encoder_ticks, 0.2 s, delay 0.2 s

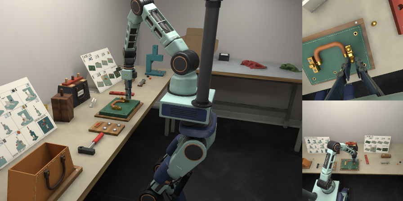R joints 16 42 -21 109 26 33 -56, 420 -253 71, 0 1 -100, 1 -100 -1, 16. Torso joints 366. Base. Camera -177 1207 638, 27 -90 -35, -95 -30 4
2234,2526,1809,3292,2349,2429,1416,16,366,0,0,2048

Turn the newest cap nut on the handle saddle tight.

2183,2539,1746,3296,2422,2444,1587,0,366,0,0,2048
